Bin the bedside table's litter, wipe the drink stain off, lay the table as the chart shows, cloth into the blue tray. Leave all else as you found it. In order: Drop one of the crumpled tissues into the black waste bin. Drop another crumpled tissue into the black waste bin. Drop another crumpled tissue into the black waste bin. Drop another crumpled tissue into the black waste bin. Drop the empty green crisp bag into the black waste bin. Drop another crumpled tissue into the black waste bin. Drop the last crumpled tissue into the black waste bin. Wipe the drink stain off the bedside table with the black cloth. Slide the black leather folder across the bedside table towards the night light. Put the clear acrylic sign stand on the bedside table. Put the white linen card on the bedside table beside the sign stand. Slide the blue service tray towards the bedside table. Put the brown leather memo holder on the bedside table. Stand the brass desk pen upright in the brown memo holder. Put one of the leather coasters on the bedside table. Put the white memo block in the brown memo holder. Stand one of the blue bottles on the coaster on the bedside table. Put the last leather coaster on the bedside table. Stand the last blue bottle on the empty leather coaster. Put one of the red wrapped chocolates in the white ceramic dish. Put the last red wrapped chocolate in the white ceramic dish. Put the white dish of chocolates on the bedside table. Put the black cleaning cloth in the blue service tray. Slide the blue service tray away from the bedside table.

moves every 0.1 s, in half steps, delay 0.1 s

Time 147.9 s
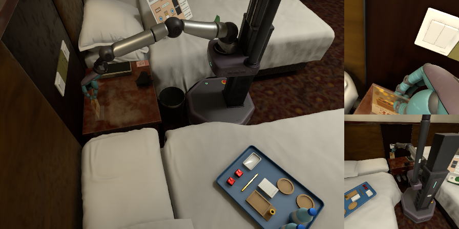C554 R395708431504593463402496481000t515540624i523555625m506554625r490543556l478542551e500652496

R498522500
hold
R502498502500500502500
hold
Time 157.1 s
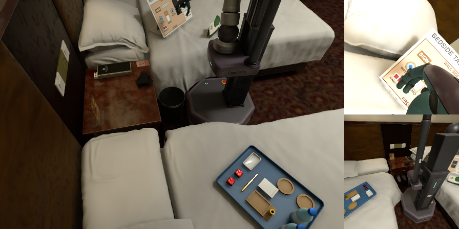C554 R521701628498600497406499535046t515516624i524577625m506577625r490540567l478539560e580596561

R640524525505520497500e490494488
R641526517507520497500e493496493
R642526511505518497500e496500499
R643528509505520495500e501502506
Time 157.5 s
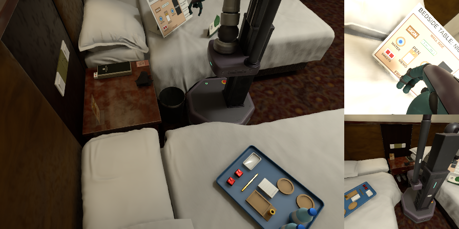C554 R544705634499600499411499546046t515516624i524577625m506577625r490540567l478539560e579595559

R643528507505518495500e501506515
R639528506505518495500e500510520
R629524506505516497500e503512527
R605520504503514496500e501514527
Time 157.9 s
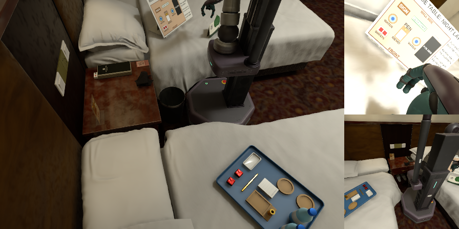C554 R567710635501600503416500555046t515516624i524577625m506577625r490540567l478539560e579596561

R579514503502510498500e497512524
R545508500502506498500
R520504500
hold
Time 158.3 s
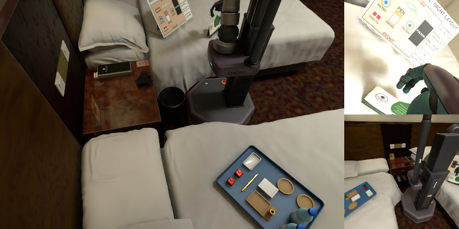C554 R582713636502600504420499560046t515516624i524577625m506577625r490540567l478539560e579598565

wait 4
R498500500
R496500497
hold
R496500497
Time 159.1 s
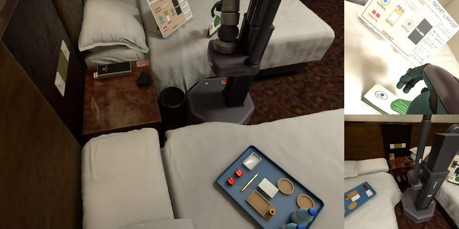C554 R583713636503600504420500561046t515516624i524577625m506577625r490540567l478539560e579598565

hold
hold
hold
R484516507500502500500
R467532514500506498500t500505500i500495500m500495500
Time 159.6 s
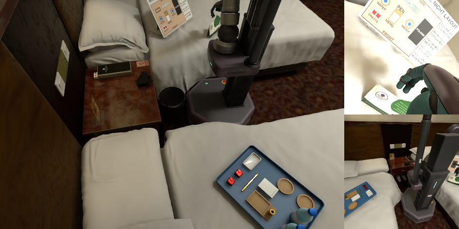C554 R583713636503600504421500561046t515516624i524577625m506577625r490540567l478539560e579598565

R451556521498508498500
R449570523498508498500t500505500i500495500m500495500
R460576517500506500500t500504500i500495500m500495500
R478574510i500496500
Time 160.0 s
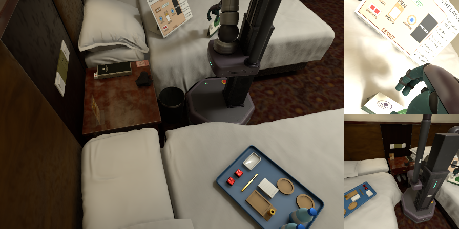C554 R576722640504600503423501564036t515521624i524572625m506572625r490540567l478539560e577601570

R491566502t500503500
R498554500r500500499
R500536500t500506499i499497499m500497499r500500497l501501498
Rt500501500i500499500m500499500r500500499l501500500
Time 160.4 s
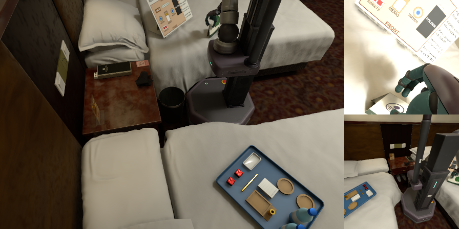C554 R574733640504600504424500565029t515525624i524569625m506569625r490540566l478539560e579607579

Rt500504500i500497500m500498500r500500499l500500499
R500500498t500499500i500501500m500500501r500500501l500500501
Rt500505499i499498499m500497499r500501499l500500499
Rt500503500i500496500m500496500r500500501l500500501
Rt500502501i500497501m500496501
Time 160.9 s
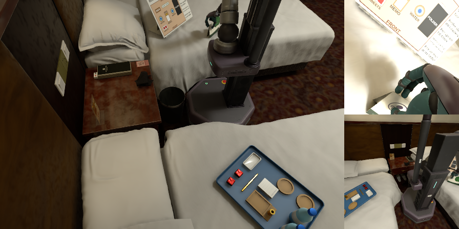C554 R574735640503600504424500565024t515528624i523567625m506567625r490540565l479539559e579608580

Rt500501501i500498501m500497501
Rt500503500i500496500m500495500
Rt500504500i500494500m500494500
Rt500504500m500494500
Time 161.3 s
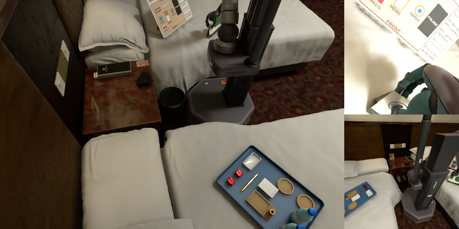C554 R574735640503600504424500565016t515531624i523563626m506561626r490540566l478539560e579608580

Rt500504500i500495500m500495500
Rt500504500i500494500m500494500
Rt500499500i500494500m500499500
Rt500501500m500498499
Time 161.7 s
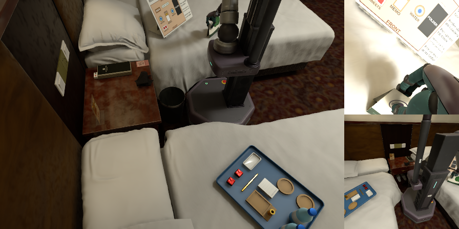C554 R574734640503600504424500565007t515534625i524556626m507556626r490540566l478539560e579608580

Rt500507498i499499499m500497498r500500499l501500499
Rt501512497i499499499m499495498r500500497l501500497
Rt501511497m499496498
Ri500496498m499495498r500500497l501500497
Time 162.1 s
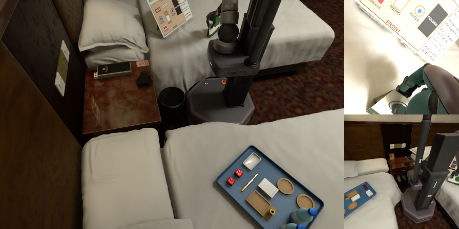C554 R574734640503600504424500565006t515534625i523555626m507555626r490540565l479539558e579608580

Rm500494498r500500497l500500498
Rr500500497l500500498
Ri499496499m500495498r500500497l500500498
hold
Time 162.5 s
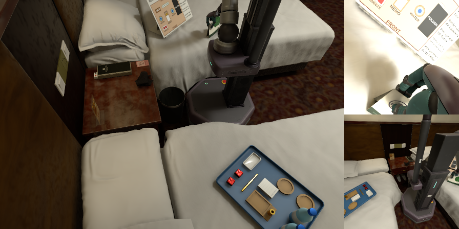C554 R574735640504600504424500565005t515534625i524555625m506554626r490540561l479539555e579608580

Rr500501498l500501498
R498484500
R498456500
R478428496500498500500r499501499l500501499
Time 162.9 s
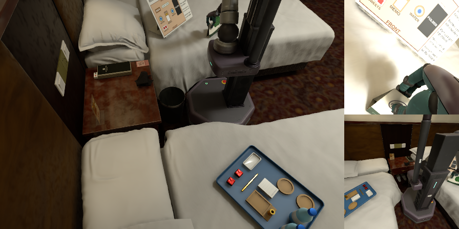C554 R574733641504600504424500565005t516534625i524555626m507554626r490540558l479540553e579608580

R445412491500492500500
R409412485500488500500
R388418480500484500500
R377424481500482500500
